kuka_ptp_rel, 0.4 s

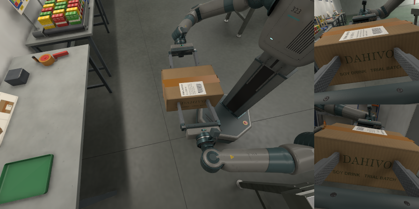R joints -1 59 -8 122 -65 35 -56, 528 -232 286, 49 86 -18, 87 -49 0, 128. L joints 70 18 -79 53 -28 83 -96, 635 -47 284, -49 -86 -18, -87 49 0, 128. Torso joints 806. Base. Camera 923 121 840, -23 -42 -88, -83 56 -5

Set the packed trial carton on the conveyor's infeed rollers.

R: PTP_REL {A1 0.03, A2 0.01, A3 -0.05, A4 0.03, A5 -0.06, A6 -0.03, A7 0.06}
SET_base({forward -62.4, left 17.6, turn_left 1.33})
